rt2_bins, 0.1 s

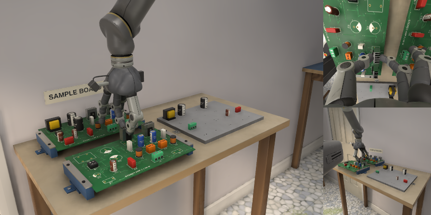R 665 -61 76, 1 -1 -100, 77 -64 1, 13, tips 0 -21 175, 30 94 176, 0 16 177, -30 94 177. Base. Camera 395 658 404, 21 -92 -34, -98 -21 -2

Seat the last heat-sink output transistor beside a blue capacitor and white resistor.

0 128 128 128 129 130 128 254 128 128 128 128 128 128 128 128 128 128 128 128 128 128 128
